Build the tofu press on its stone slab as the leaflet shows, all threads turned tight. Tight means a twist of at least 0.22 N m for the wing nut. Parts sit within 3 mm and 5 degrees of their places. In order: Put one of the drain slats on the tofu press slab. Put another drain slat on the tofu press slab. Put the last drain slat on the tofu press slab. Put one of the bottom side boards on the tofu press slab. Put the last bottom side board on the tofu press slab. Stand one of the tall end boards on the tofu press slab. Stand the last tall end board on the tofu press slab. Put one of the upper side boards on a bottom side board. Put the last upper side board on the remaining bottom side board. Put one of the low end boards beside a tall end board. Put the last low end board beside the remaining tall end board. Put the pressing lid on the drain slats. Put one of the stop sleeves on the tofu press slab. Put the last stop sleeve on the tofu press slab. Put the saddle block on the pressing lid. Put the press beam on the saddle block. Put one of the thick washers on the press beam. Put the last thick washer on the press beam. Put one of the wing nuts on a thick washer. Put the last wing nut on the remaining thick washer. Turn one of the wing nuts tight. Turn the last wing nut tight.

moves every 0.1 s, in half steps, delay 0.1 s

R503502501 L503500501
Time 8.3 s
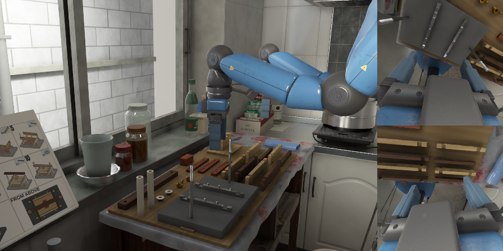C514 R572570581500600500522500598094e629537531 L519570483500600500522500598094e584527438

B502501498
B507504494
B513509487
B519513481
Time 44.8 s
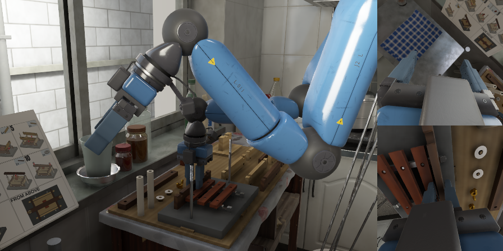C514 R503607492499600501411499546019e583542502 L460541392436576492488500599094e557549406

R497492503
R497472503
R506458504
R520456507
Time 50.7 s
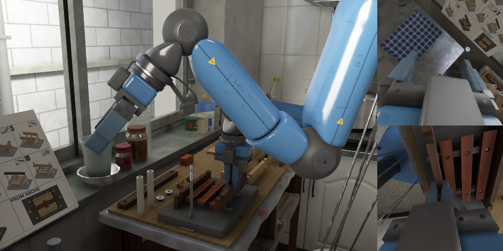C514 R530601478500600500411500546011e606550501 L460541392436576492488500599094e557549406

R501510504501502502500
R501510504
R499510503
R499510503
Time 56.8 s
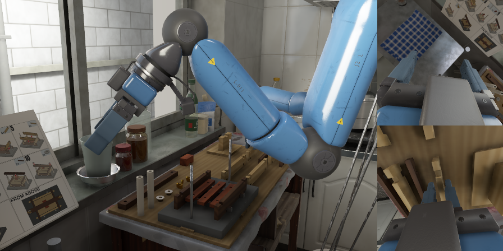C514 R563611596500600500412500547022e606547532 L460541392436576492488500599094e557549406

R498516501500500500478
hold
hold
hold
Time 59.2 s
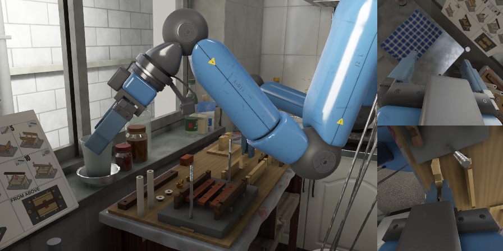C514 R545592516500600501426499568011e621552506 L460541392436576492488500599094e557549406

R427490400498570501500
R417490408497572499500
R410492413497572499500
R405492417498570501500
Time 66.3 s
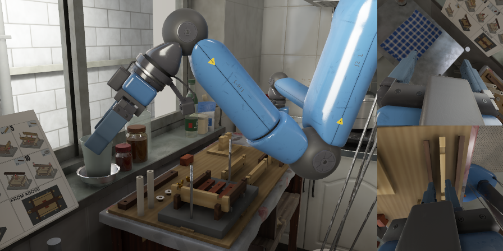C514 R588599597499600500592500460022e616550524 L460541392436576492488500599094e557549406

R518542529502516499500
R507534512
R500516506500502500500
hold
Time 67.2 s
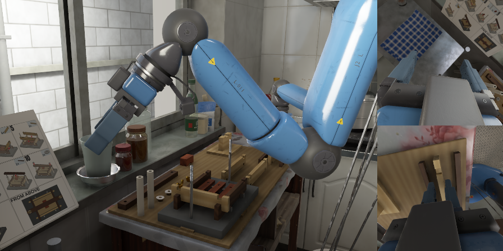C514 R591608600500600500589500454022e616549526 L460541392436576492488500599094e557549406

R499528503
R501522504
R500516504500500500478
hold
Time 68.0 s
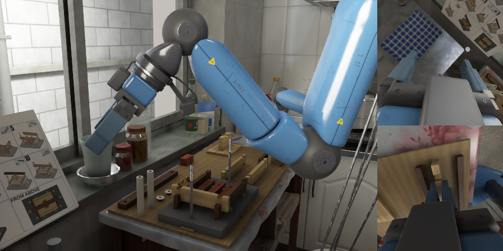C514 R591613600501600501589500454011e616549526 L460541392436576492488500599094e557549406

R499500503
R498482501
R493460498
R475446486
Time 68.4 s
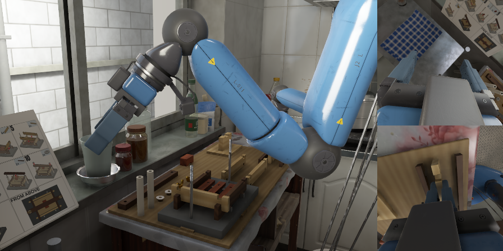C514 R590608600500600501589500454011e616550526 L460541392436576492488500599094e557549406

R454440471
R431448454
R411460442
R402476435
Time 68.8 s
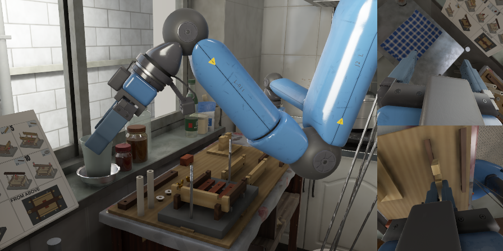C514 R576596590501600501589500454011e614550522 L460541392436576492488500599094e557549406

R401486433
R401494433
R399498434
R400500432498498501500
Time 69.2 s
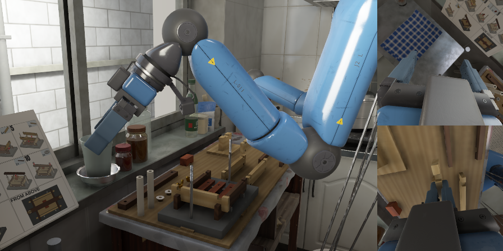C514 R555594575501600501589500454011e609550520 L460541392436576492488500599094e557549406

R402500431498490501500
R401498429499464503500
R401496427499438503500
R404494426498426501500
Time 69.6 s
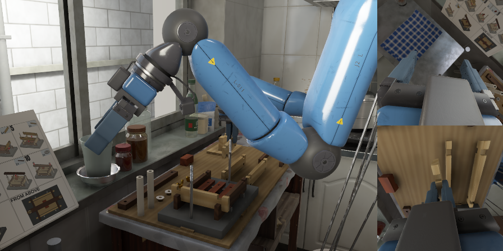C514 R533593559500600501598500478011e600548520 L460541392436576492488500599094e557549406

R409492422498426501500
R417486414498426501500
R428484408498426501500
R451486401498426501500
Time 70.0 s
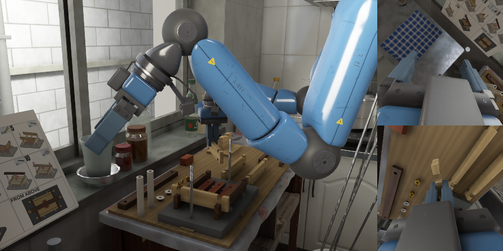C514 R515589540500600501594499534011e590545517 L460541392436576492488500599094e557549406

R474490396498428501500
R503500398498432501500
R526510406498438501500
R533520425497448499500
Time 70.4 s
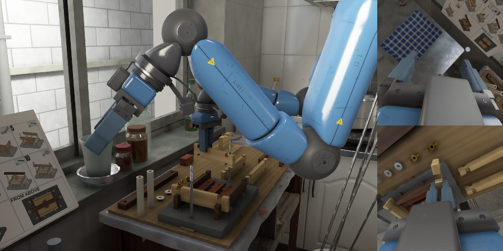C514 R514589517499600501564500576011e592546509 L460541392436576492488500599094e557549406

R528524444497458499500
R515530468497474499500
R506530489500490500500
R500520500500496500500
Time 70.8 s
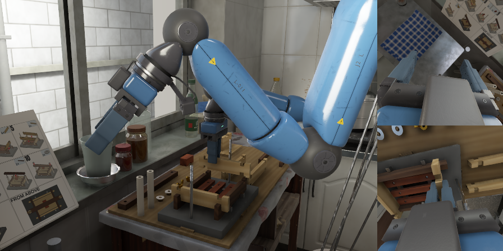C514 R519594509500600500547500588011e597548507 L460541392436576492488500599094e557549406

hold
hold
hold
hold
R501506502500502500500
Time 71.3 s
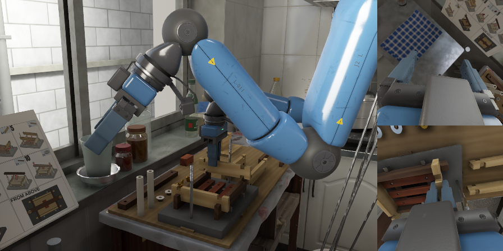C514 R519595509500600500546500589011e597548507 L460541392436576492488500599094e557549406

R501510502
R499512503499502503500
R499512503
R499512503500500500500
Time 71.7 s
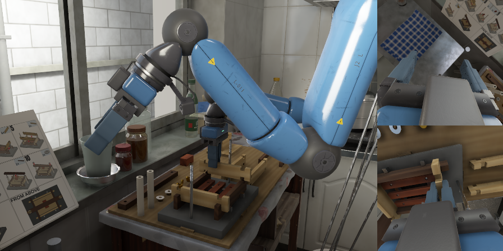C514 R519597508499600500547501588011e599549507 L460541392436576492488500599094e557549406

R499510503
R499510503
R499512503
R499512503
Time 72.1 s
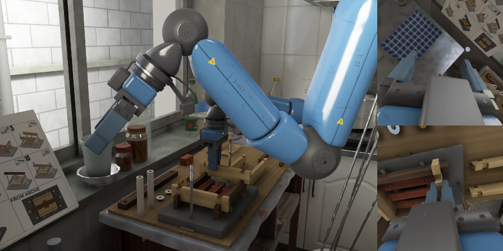C514 R519599508499600500547500588011e599549507 L460541392436576492488500599094e557549406

R499512503
R499512503
R499510503
R499508503
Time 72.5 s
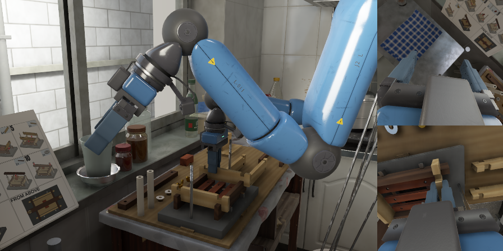C514 R519601508499600500547500588011e599549507 L460541392436576492488500599094e557549406

hold
hold
R499504503500500500510
R499504503500500500508
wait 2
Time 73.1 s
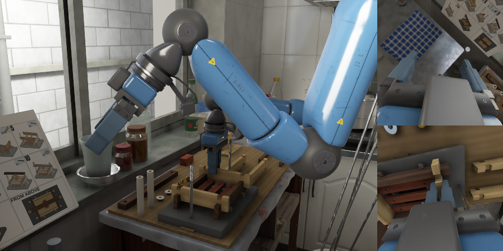C514 R519601508499600500547500588012e599549507 L460541392436576492488500599094e557549406

hold
hold
R499490503
R499472503
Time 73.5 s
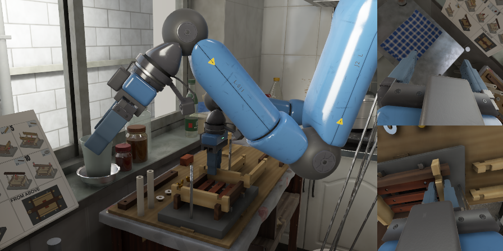C514 R519602508499600500547500588019e599549507 L460541392436576492488500599094e557549406

R501458508500494500500
R503454518499484498500
R505458535499468498500
R510468554500452500500
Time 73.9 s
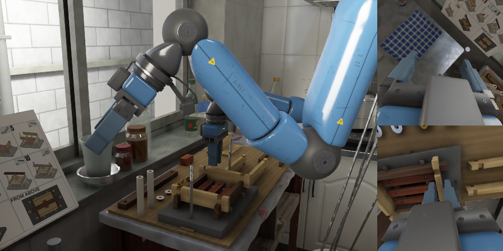C514 R519592511499600500539500592019e598548508 L460541392436576492488500599094e557549406

R518482568500440500503
R523492575499434498500
R526500578499430498500
R531508578500430500500
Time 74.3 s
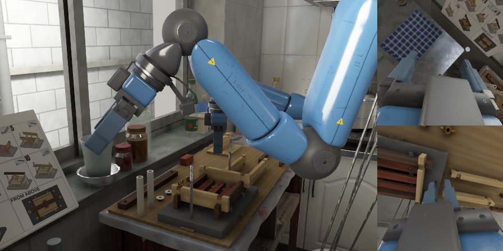C514 R524588525499600499494501600019e600549511 L460541392436576492488500599094e557549406

R535516574500430500500
R537524572502428499500
R538532569502430499500
R538540565500434500500
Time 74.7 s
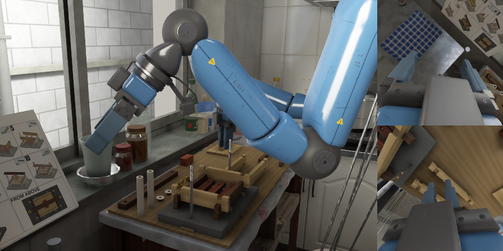C514 R532592541500600499444500583022e605550514 L460541392436576492488500599094e557549406

R534544555500440500500
R529546547502450499500
R519544533502462499500
R509542518500478500500
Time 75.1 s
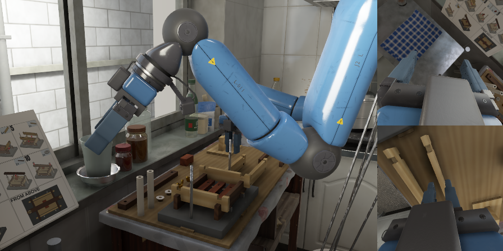C514 R539601552500600499415501553022e608550515 L460541392436576492488500599094e557549406

R504530509500490500500
R501514504
R499504503
hold
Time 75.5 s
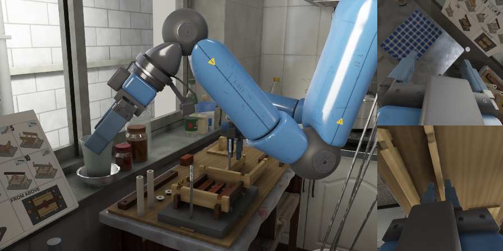C514 R540606553500600499411501546022e609550514 L460541392436576492488500599094e557549406

hold
R499516503501500502500
R499530503
R500532500
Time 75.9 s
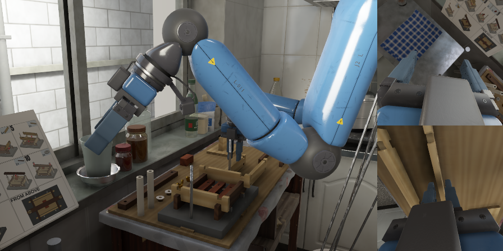C514 R540608553500600500411500546022e609550514 L460541392436576492488500599094e557549406

R499526503
R499520503
R499514503500500500478
R499510503
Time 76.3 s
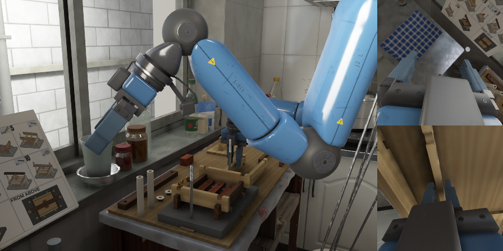C514 R540613553500600500411500546022e609550514 L460541392436576492488500599094e557549406

hold
hold
R499498503
R498480501
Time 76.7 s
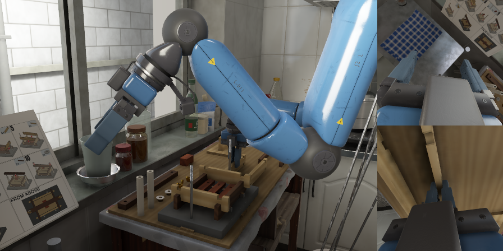C514 R540613553500600500411500546011e609550514 L460541392436576492488500599094e557549406

R497458499
R489432489
R482414475
R465416454
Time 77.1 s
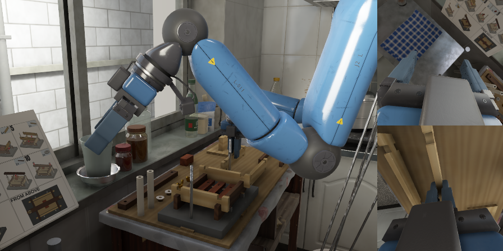C514 R538598550499600500411499546011e608550514 L460541392436576492488500599094e557549406

R452432431
R441454414
R433472406
R431484400
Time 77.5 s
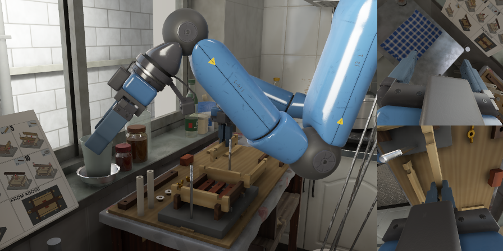C514 R526587532500600501411499546011e600549512 L460541392436576492488500599094e557549406

R431488400
R434490401
R439490404
R447492407
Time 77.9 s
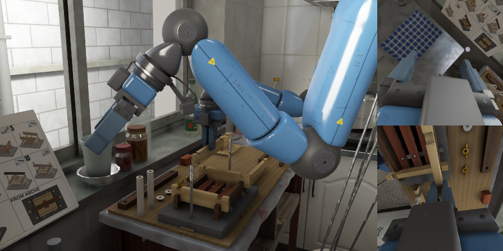C514 R512584510500600500411500546011e589545508 L460541392436576492488500599094e557549406

R453498413
R463514428
R474526450
R486532475
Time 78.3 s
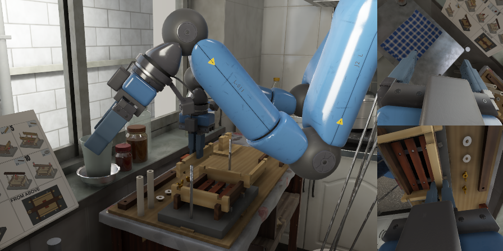C514 R503586494500600500411500546011e582542502 L460541392436576492488500599094e557549406

R493532494
R498522501
hold
hold
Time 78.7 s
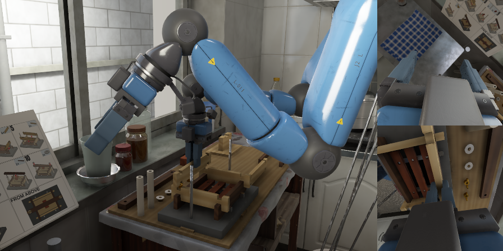C514 R503590492499600500411500546011e582542502 L460541392436576492488500599094e557549406

hold
R500504504
R501508504
R501510504
R501512504
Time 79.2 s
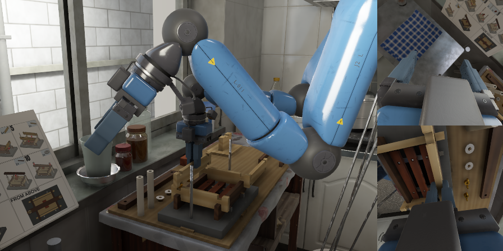C514 R503591492500600500411500546011e582542502 L460541392436576492488500599094e557549406

R500512504
R499512503
R499512503
R499512503
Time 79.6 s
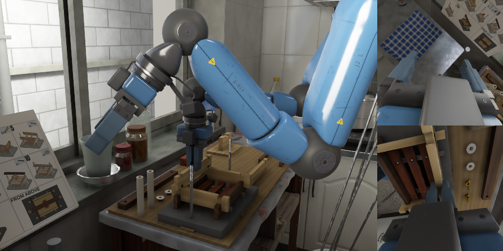C514 R503593493500600500411500546011e582542502 L460541392436576492488500599094e557549406

R499510503
R499510503
R499514503
R499512503
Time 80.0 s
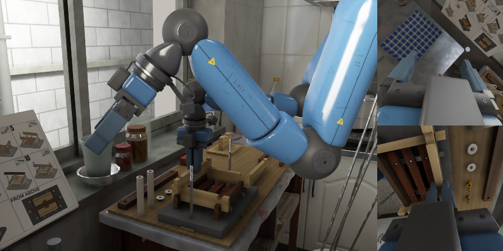C514 R503596493500600500411500546011e582542502 L460541392436576492488500599094e557549406

R499508503
hold
R499504503
hold
hold
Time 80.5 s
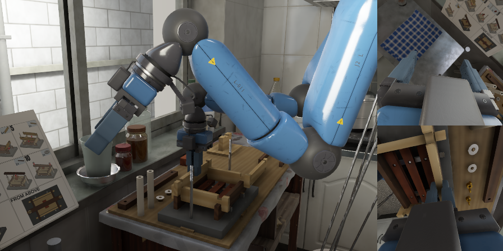C514 R503597493499600500411500546011e582542502 L460541392436576492488500599094e557549406

R499504503499500498510
R499504503499500498508
hold
hold
hold
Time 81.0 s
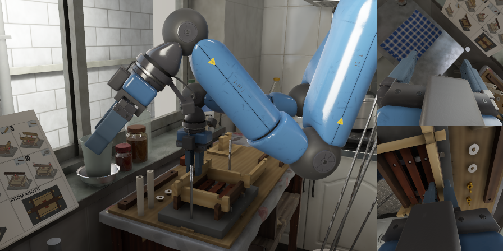C514 R503597493500600500411500546021e582542502 L460541392436576492488500599094e557549406

hold
R499490503
R499470503
R504458511
